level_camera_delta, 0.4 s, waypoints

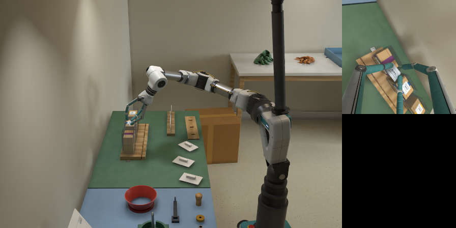R -234 954 1932, -56 83 -1, -42 -28 86, 31, tips 0 -25 199, 13 8 197, -19 15 199. Base. Camera 1156, 0 43 90, 100 0 0

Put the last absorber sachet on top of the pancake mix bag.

R480511472500501500485t500505499i500500499m506493498 B500500500
